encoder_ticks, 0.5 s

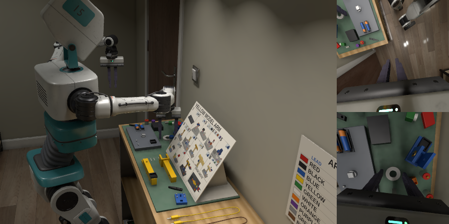R joints 86 12 -100 66 -89 79 -5, 545 -56 824, 0 0 -100, 86 -50 0, 70. L joints 114 66 -96 113 105 -101 114, 393 310 1027, 0 0 -100, -91 40 0, 18. Torso joints 341. Base. Camera -361 -1463 1706, 50 77 -40, 85 -53 3
3026,2182,915,2798,1030,2943,1987,70,3345,2797,961,3335,3248,898,3350,18,341,0,0,2048

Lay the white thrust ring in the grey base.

3023,2181,914,2795,1028,2941,1985,42,3345,2797,961,3335,3248,898,3350,19,341,0,0,2048
